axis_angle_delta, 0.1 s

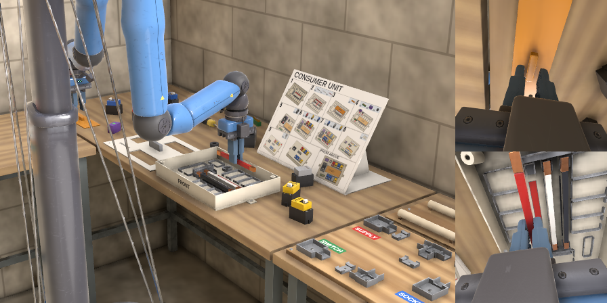R 385 -95 87, 1 0 -100, -98 -17 -1, 9. L 132 718 50, 0 0 -100, 98 19 0, 20. Base. Camera -504 -1868 850, 41 84 -35, 90 -44 0

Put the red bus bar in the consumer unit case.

right position: -1.3 1.5 -2.4; rotation: 0.87 0.48 -0.09 0.4; gripper: 0.0
left position: 0.0 0.0 0.0
base: 0.0 0.0 0.0
